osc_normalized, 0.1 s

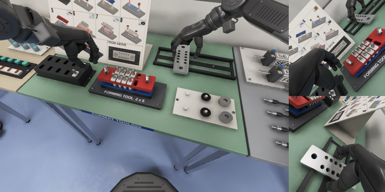R 627 -173 42, 0 0 -100, 28 96 0, 72, tips 15 3 124, 24 90 125, 6 90 125, -10 40 66, -22 39 60. L 485 172 119, 5 -4 -100, -85 52 -7, 18, tips 15 -31 124, 24 -63 125, 6 -64 126, -10 -41 64, -22 -40 58. Camera 160 0 396, 58 0 -82, 0 -100 0

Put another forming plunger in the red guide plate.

[0.000, 0.000, 0.000, 0.000, 0.000, 0.000, -0.50, 0.000, 0.000, 0.000, 0.000, 0.000, 0.000, 0.000, 0.000, 0.000, 0.000, 0.000, 0.000, 0.000, 0.000, 0.000, 0.030, 0.113, -0.041, 0.000, 0.000, 0.000, 0.62, 0.000, 0.000, 0.000, 0.000, 0.000, 0.000, 0.000, 0.000, 0.000, 0.000, 0.006, 0.000, 0.000, 0.000, 0.000]
